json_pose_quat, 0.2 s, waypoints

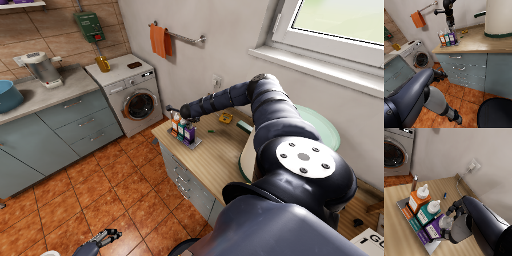R 555 -466 153, 7 3 -100, 47 -88 0, 22, tips 13 20 124, 16 71 125, 7 44 69, -10 41 63, -21 40 56. L 303 120 146, -18 -29 -94, -66 74 -10, 96, tips 15 12 123, 21 -106 124, 4 -106 125, -13 -107 122, -28 -104 102. Base. Head -44 47. Camera 107 -55 776, 49 -47 -73, -69 -72 0
{"right": {"position": [0.555, -0.466, 0.153], "rotation": [0.008, -0.969, -0.243, -0.037], "gripper": 0.022, "thumb": [0.013, 0.020, 0.124], "index": [0.016, 0.071, 0.125], "middle": [0.007, 0.044, 0.069], "ring": [-0.010, 0.041, 0.063], "little": [-0.021, 0.040, 0.056]}, "left": {"position": [0.303, 0.120, 0.146], "rotation": [0.135, 0.344, -0.923, 0.106], "gripper": 0.096, "thumb": [0.015, 0.012, 0.123], "index": [0.021, -0.106, 0.124], "middle": [0.004, -0.106, 0.125], "ring": [-0.013, -0.107, 0.122], "little": [-0.028, -0.104, 0.102]}, "base": [0.000, 0.000, 0.000], "head": [-0.766, 0.821]}

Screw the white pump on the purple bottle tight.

{"right": {"position": [0.555, -0.466, 0.152], "gripper": 0.015, "thumb": [-0.003, 0.027, 0.124], "index": [0.032, 0.064, 0.125], "ring": [-0.010, 0.041, 0.062]}}
